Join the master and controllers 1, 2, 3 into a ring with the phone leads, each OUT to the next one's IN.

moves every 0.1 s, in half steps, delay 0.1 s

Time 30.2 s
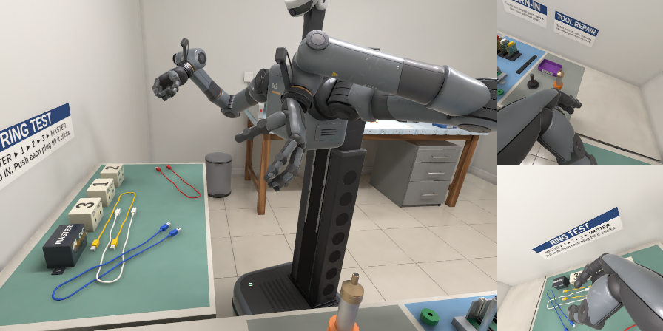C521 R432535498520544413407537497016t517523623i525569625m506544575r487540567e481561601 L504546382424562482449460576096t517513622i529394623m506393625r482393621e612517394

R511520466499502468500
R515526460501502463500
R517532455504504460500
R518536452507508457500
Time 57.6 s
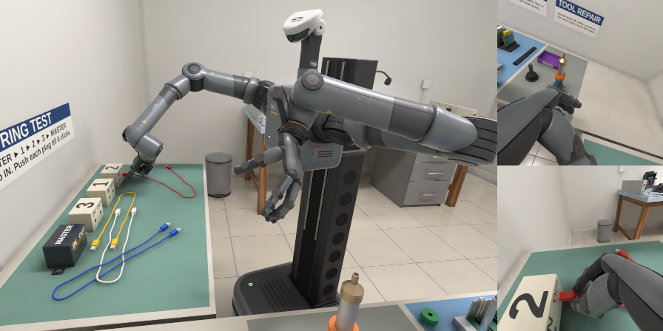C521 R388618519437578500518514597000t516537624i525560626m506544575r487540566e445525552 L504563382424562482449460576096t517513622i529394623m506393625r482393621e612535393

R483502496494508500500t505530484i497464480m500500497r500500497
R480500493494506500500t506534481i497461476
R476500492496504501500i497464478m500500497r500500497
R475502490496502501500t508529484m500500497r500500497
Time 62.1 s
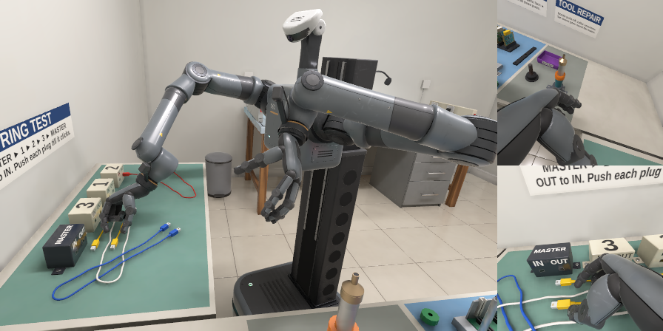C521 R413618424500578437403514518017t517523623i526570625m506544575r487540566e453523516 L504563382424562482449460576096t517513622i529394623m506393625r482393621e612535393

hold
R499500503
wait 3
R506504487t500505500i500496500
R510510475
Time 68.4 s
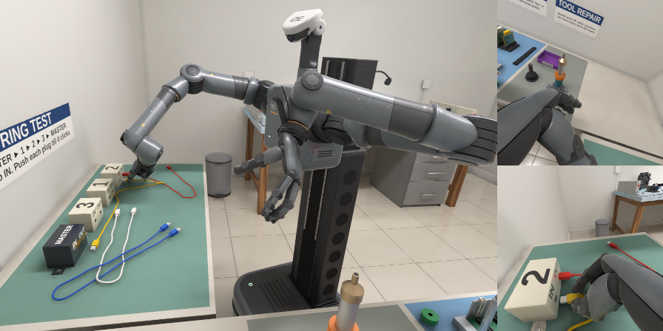C521 R392618508437577502519513597000t515535624i524557626m506545564r486542556e445526543 L504563382424562482449460576096t517513622i529394623m506393625r482393621e612535393

R493496503490508497500
R494498502490506497500
R494500500
R493500498
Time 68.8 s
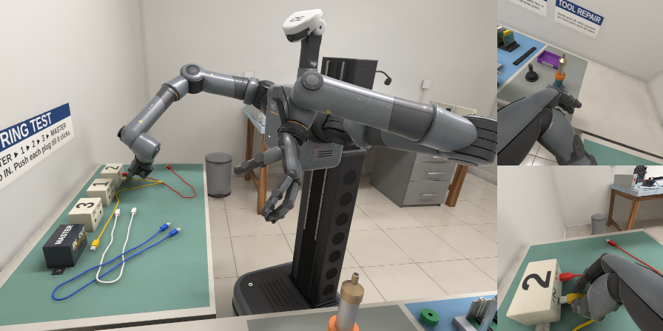C521 R391617508438578500524519595000t515535624i524557626m506545564r486542556e445526545 L504563382424562482449460576096t517513622i529394623m506393625r482393621e612535393

R493500498
R493498498
R491498499
R491500499
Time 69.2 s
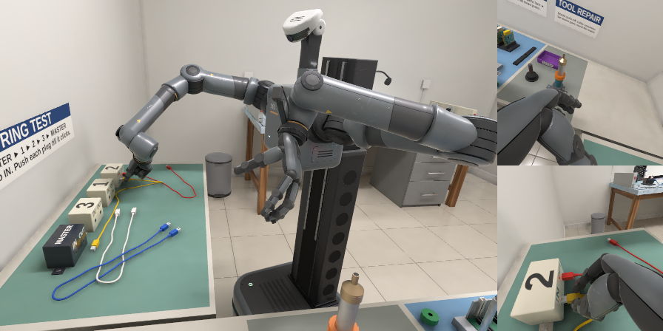C521 R390617508438578500524520595000t515535624i524557626m506545564r486542556e445526545 L504563382424562482449460576096t517513622i529394623m506393625r482393621e612535393

hold
hold
R497500497496504500500t504513496i499485494r500500501
R497500497494508500500t505524491i498474488m500499502r500500502
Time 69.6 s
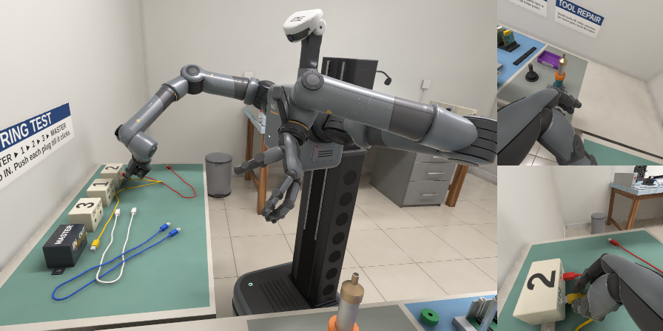C521 R389617508438579500524520595000t515535623i524557626m506545564r486542556e445527545 L504563382424562482449460576096t517513622i529394623m506393625r482393621e612535393

R494500496491512499500t507536483i497464478
R492502495489514500500t508537481i497462476m500500501r500501500
R489502493487516500500m500501499
R486502490485516501500
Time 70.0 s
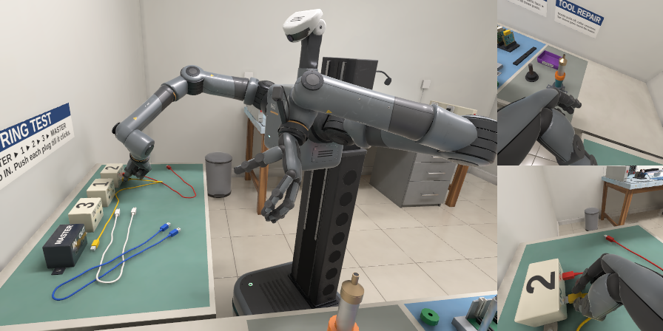C521 R389617507438579500533525591000t512538623i524557625m506544565r487542558e445528546 L504563383424562482449460576096t517513622i529394623m506393625r482393621e612535393

R481502490485516501500t513533483r500500499
R479504489487514500500m500500499
R476504488489508500500
R474504486492506501500
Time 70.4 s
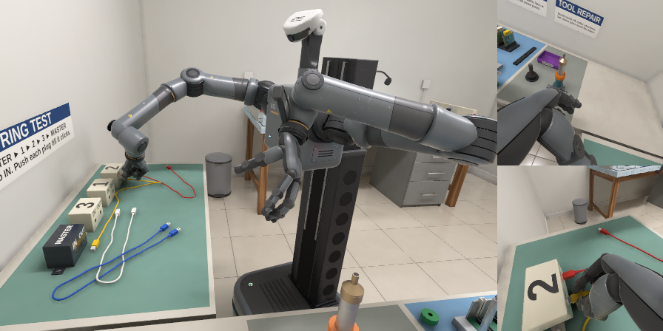C521 R387617507438579501544533583000t509541621i524557626m506545564r486543557e444530546 L505563383424562482449460576096t517513622i529394623m506393625r482393621e612535393

R474504488t513530485
R484506491498498501500
R492506495506486500500
R499506498515476501500
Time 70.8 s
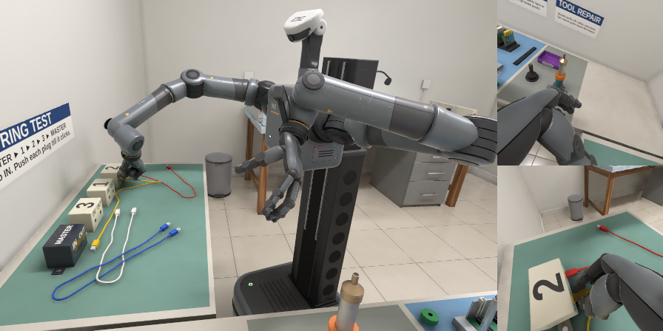C521 R385616506438579501547536581000t507544620i524558626m506545563r486543557e444531545 L505563383424562482449460576096t517513622i529394623m506393625r482393621e612535393

R502506499518474502500
R504504500517476500500
R504504500
hold
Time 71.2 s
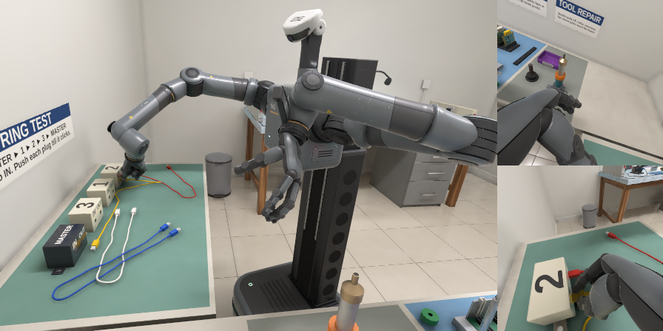C521 R385617506438578500533526591000t508542621i524557626m506545563r486543557e444529544 L505563382424562482449460576096t517513622i529394623m506393625r482393621e612535393

R502504499 L498500501
hold
R502504499t509524489i497470484
Rt503509497i499489496
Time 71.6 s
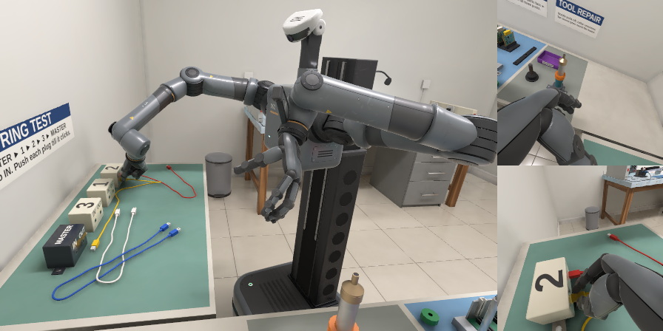C521 R385617506438579499532525591000t508542621i524557626m506545563r486543557e444529545 L504563382424562482449460576096t517513622i529394623m506393625r482393621e612535393

R504500499502496499500t500499500i500501500
R511486494503494501500t500499500i500501500e504480499
R518470487501490504500t500499500i500501500
R526462473502484510500t500498500i500501500
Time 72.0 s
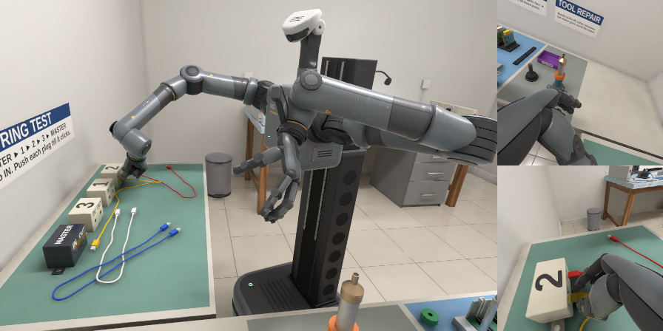C521 R386615506438578498529525592000t508540621i525560626m506545563r486543557e445527545 L504563383424562482449460576096t517513622i529394623m506393625r482393621e612535393

R526466462500478517500t502493501i500504500m500499503r500499502
R524474455498476522500t506489501i501507499m500500506r500498506
R522482449497476525500t507490502m500500506r500497507 L502500499
R522486445497476525500t506493501i500503499m500500506r500498506
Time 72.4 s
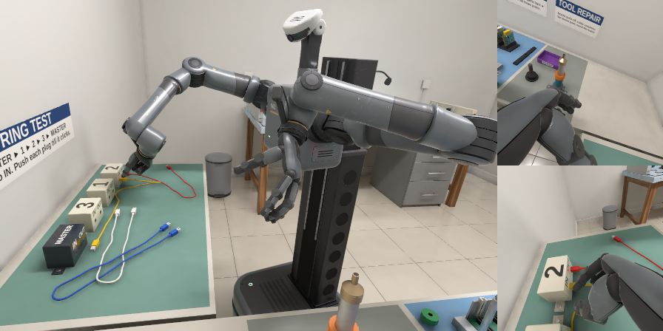C521 R392608497429569487509528595005t511532622i525564625m506545567r487541560e446520544 L504563383424562482449460576096t517513622i529394623m506393625r482393621e612535393

R522488438496472523500m500500505r500500504
R521490430497468516500t502498500m500499505r500500503
R522490421500466506500
R518494418503464503500
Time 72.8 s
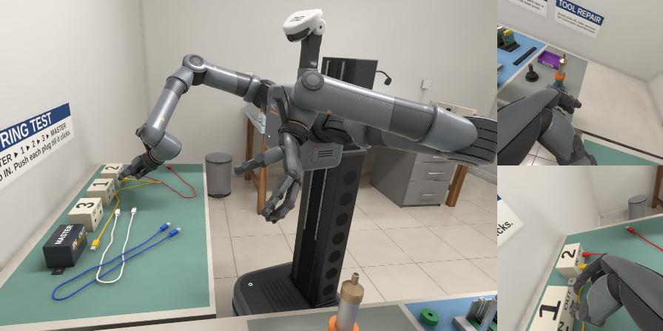C521 R396605482425558469484530594011t516527623i525566625m506544574r487540566e448517538 L505563382424562482449460576096t517513622i529394623m506393625r482393621e612535394

R516498417503462501500
R516500417503464501500
R516502417503464501500e509500467
R514504418501462502500e509502467
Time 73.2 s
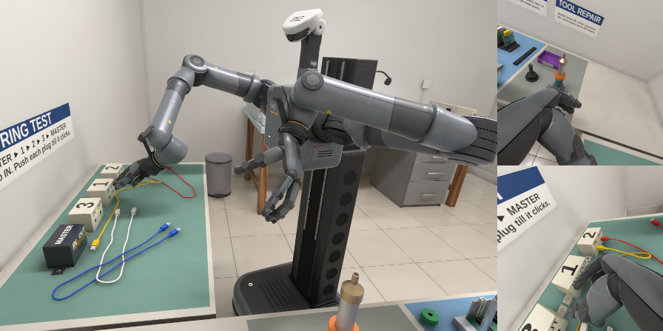C521 R400604463435558451458528587011t516527623i525566625m506544575r487540566e449517531 L504563382424562482449460576096t517513622i529394623m506393625r482393621e612535394

R512508419501462502500
R510512419503464501500
R510514419506464500500
R509514426514468497500
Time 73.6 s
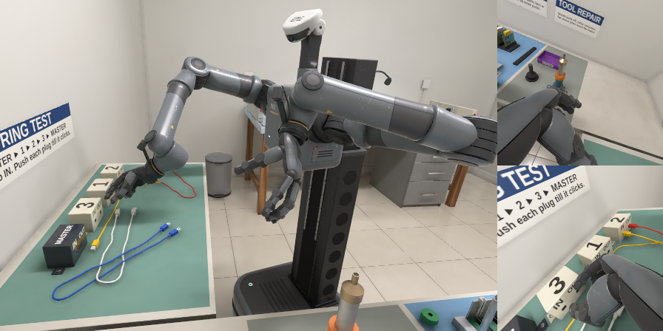C521 R403607444451559436436526572011t516527623i525566625m506544575r487540566e451519524 L505563382424562482449460576096t517513622i529394623m506393625r482393621e612535394

R505514434521472492500
R503516441524474491500
R502518444525474493500
R502522448520476497500
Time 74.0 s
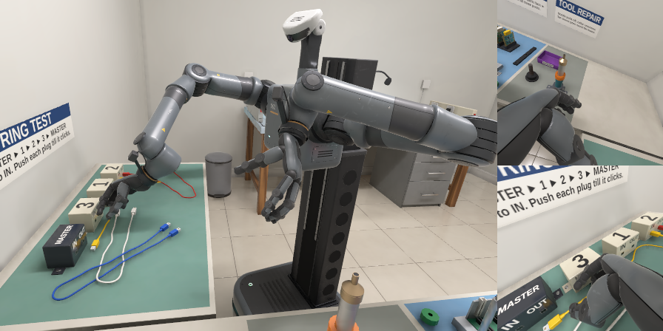C521 R404610429468571437423519561011t516527623i525566625m506544575r487540566e452524516 L505563382424562482449460576096t517513622i529394623m506393625r482393621e612535394

R502526454516478498500
R500526466510484498500
R498524477504490499500
R498514490
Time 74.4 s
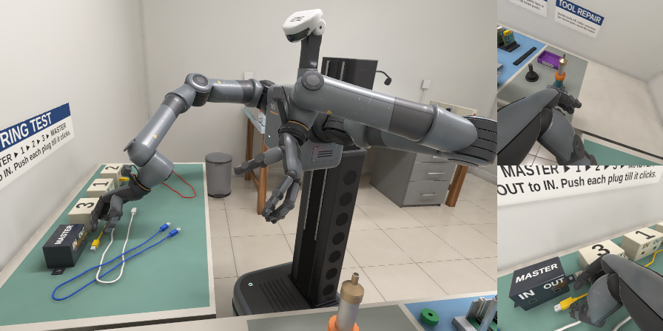C521 R405616420478578441415515551011t516527623i525566625m506544575r487540566e455532510 L505563382424562482449460576096t517513622i529394623m506393625r482393621e612535394

R499506498498498501500
hold
hold
R497508499501500502500
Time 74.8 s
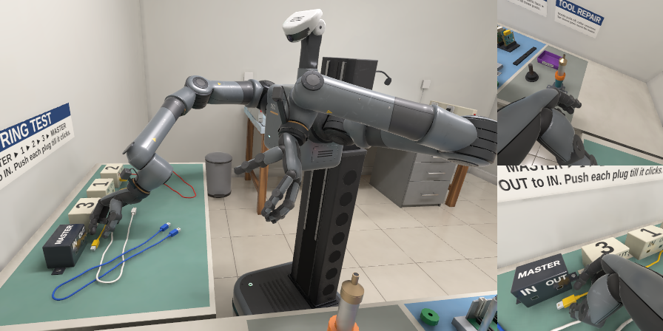C521 R405618419479578441414515549011t516527623i525566625m506544575r487540566e455534509 L505563382424562482449460576096t517513622i529394623m506393625r482393621e612535394

R496518495
R499522496
R499520498
R504510500
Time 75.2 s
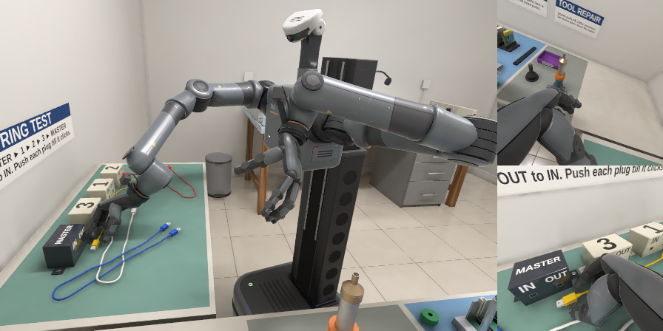C521 R404621419479578441414514549011t516527623i525566625m506544575r487540566e456536507 L504563382424562482449460576096t517513622i529394623m506393625r482393621e612535394

R511504502
R516500503
R516500503500498500500
R508500504500496500500
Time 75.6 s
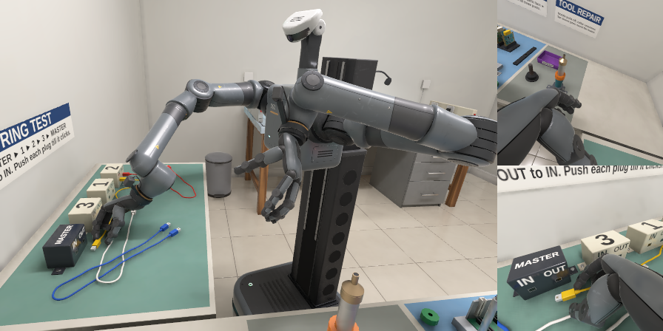C521 R407622419479578441414514549011t516527623i525566625m506544575r487540566e456537507 L504563382424562482449460576096t517513622i529394623m506393625r482393621e612535394

R498500501500494500500
R489500498500494500500
R483500496500496500500
R488500492500494500500
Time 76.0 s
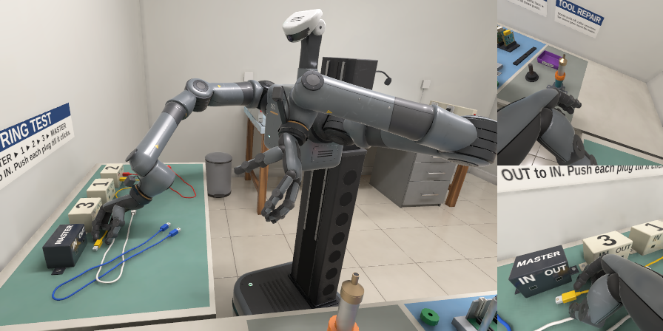C521 R406622419481578440412514546011t517527623i525566625m506544575r487540566e455536508 L504563382424562482449460576096t517513622i529394623m506393625r482393621e612535394

R498500488500492500500
R502498489500492500500
R503500490
R500500496500498500500
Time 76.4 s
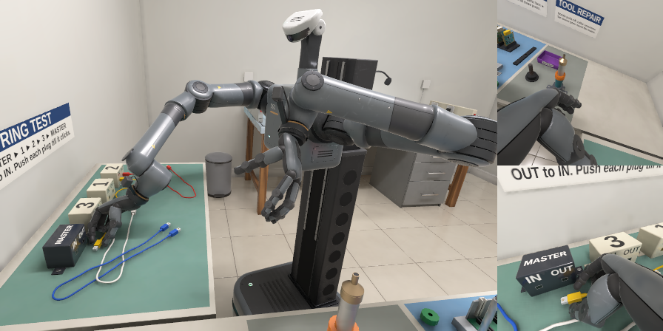C521 R405622416484578439410514541011t517527623i525566625m506544575r487540566e455537508 L505563382424562482449460576096t517513622i529394623m506393625r482393621e612535394

hold
hold
hold
R500502504500490500500t500504500i499495500
R500504506500480500500
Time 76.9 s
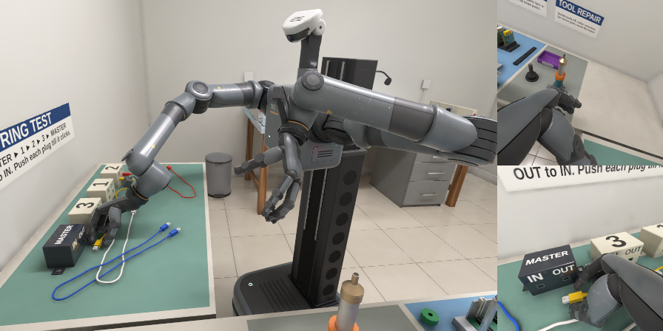C521 R405622416485578439409514540011t517527623i525566625m506544575r487540566e456538508 L505563382424562482449460576096t517513622i529394623m506393625r482393621e612535394

R500504504500482500500
R500502504500490500500t500503500i500495500
R499502503500494500500t499503500i499495500
R500502500t499503500i499495500
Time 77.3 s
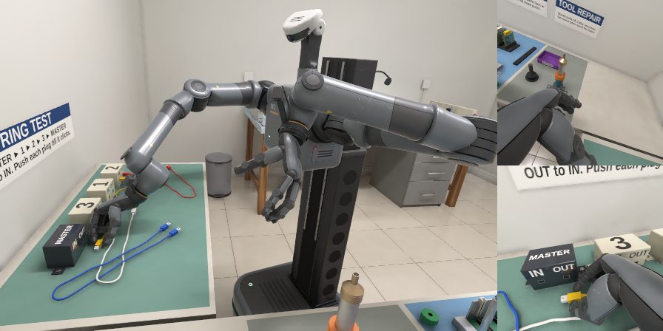C521 R405623417492578437405514530005t518530623i525560625m506544575r487540566e453537511 L505563382424562482449460576096t517513622i529394623m506393625r482393621e612535394

Rt499504500i499494500
Rt499501500i500497499
Rt500505498i500494497m500500498r500500499
Rt500508497i500492496m500500497r500500497
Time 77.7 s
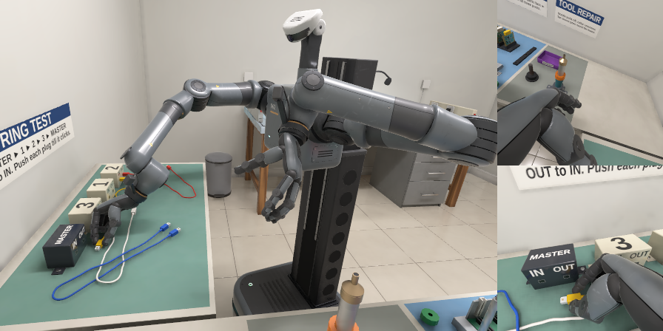C521 R405622417492578437405514529003t518531624i524557626m506544575r487540566e453537512 L505563382424562482449460576096t517513622i529394623m506393625r482393621e612535394

hold
Rt500509498m500500497r500500497
R499500503m500500497r500500497
R501490504500502500500m500500497
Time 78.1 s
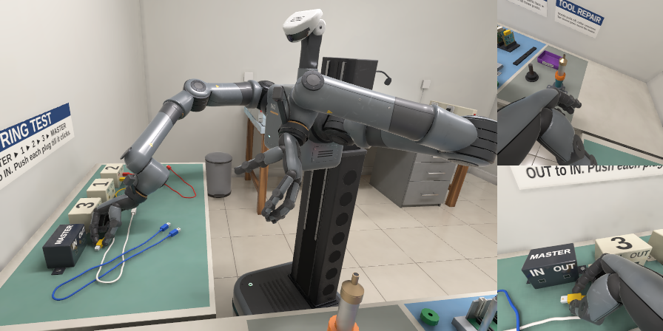C521 R405623417492578437405514529002t518531623i524556624m506544571r487540563e453537512 L505563382424562482449460576096t517513622i529394623m506393625r482393621e612535394

R505478507500506500500m500500497r500500497
R508466514496514500500t501506499i500495499m500500497r500500497
R511464524489520500500t501504499i500497499r500501498 L500498500
R511468534482524503500m500500499r500502500
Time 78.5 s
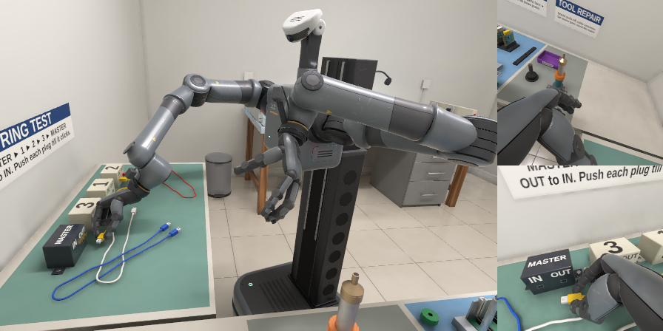C521 R406617419488576436408515535002t517532623i524557625m506544567r487540559e453533513 L504563382424562482449460576096t517513622i529394623m506393625r482393621e612535394

R509474541475526503500m500500501r500501501
R509478546474526504500i499495499
R508482550476528505500t502505499i500494498e497474516
R508484555482532504500e499478513
